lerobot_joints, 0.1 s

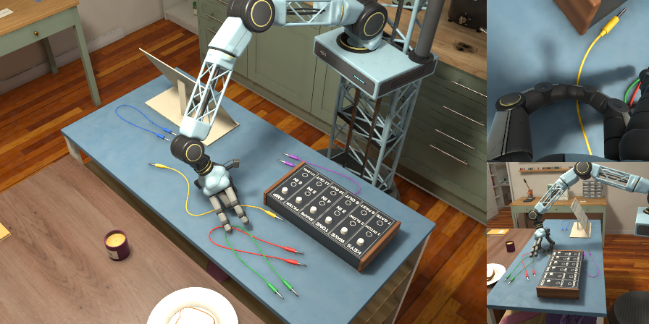R joints 3 68 22 72 1 65 -54, 741 215 9, -43 29 -85, 46 88 7, 0, tips 0 -11 156, 30 115 164, 0 5 159, -30 123 159. Torso joints 591. Base. Camera 1332 1197 1325, -38 -60 -70, -84 54 0
{"j1.pos": 3.0, "j2.pos": 67.8, "j3.pos": 22.1, "j4.pos": 72.4, "j5.pos": 0.8, "j6.pos": 65.2, "j7.pos": -53.9, "grip.pos": 0, "thumb_x.pos": 0.0, "thumb_y.pos": -10.8, "thumb_z.pos": 156.5, "index_x.pos": 30.3, "index_y.pos": 114.8, "index_z.pos": 164.3, "middle_x.pos": 0.0, "middle_y.pos": 5.0, "middle_z.pos": 158.8, "ring_x.pos": -30.3, "ring_y.pos": 122.6, "ring_z.pos": 158.9, "t1.pos": 591.3, "forward.pos": 0.0, "left.pos": 0.0, "turn_left.pos": 0.0}

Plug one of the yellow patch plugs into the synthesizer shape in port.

{"j1.pos": 3.8, "j2.pos": 68.9, "j3.pos": 21.4, "j4.pos": 69.7, "j5.pos": 0.3, "j6.pos": 67.7, "j7.pos": -54.4, "grip.pos": 0, "thumb_x.pos": 0.0, "thumb_y.pos": 11.1, "thumb_z.pos": 140.4, "index_x.pos": 30.3, "index_y.pos": 106.8, "index_z.pos": 169.3, "middle_x.pos": 0.0, "middle_y.pos": -28.4, "middle_z.pos": 129.6, "ring_x.pos": -30.3, "ring_y.pos": 112.6, "ring_z.pos": 166.9, "t1.pos": 591.1, "forward.pos": 0.2, "left.pos": 0.0, "turn_left.pos": 0.0}
